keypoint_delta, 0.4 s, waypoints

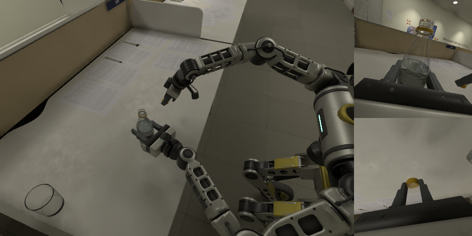R -46 589 628, -47 87 13, -27 0 -96, 30. L -127 551 443, -79 -7 61, 61 0 79, 57. Camera 1442, 1 75 66, 100 -1 0

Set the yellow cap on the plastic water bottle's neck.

R560353474510501503505501531 L580487555551498525532499558
